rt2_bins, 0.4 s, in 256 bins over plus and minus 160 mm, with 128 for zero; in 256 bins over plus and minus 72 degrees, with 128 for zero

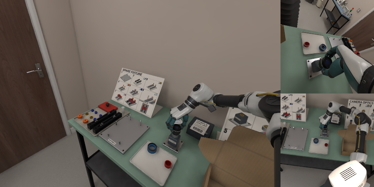R 434 -479 976, -1 0 -100, 31 95 0, 42, tips 14 18 124, 24 76 125, 6 75 125, -10 43 56, -22 42 50. Base. Camera 113 -53 1418, 76 -46 -45, -50 -86 4

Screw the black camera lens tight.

0 129 129 128 128 128 127 117 128 125 128 128 131 128 128 133 128 128 126 133 128 127 132 128 128 128
